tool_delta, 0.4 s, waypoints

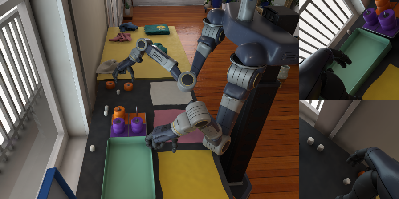R -142 712 1141, 0 100 0, -100 0 -7, 75, tips 15 1 125, 24 92 125, 6 92 125, -10 40 66, -22 39 60. L 50 695 623, 0 100 0, 96 0 -29, 75, tips 14 -2 124, 24 -91 126, 6 -92 125, -10 -40 66, -21 -39 60. Base. Camera 848, 0 60 80, 100 0 0

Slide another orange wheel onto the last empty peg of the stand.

R403486507500500516501t500500500i500500500m500500500r500500500l500500500 L500500500500500500499t500500500i500500500m500500500r500500500l500499500 B500500500
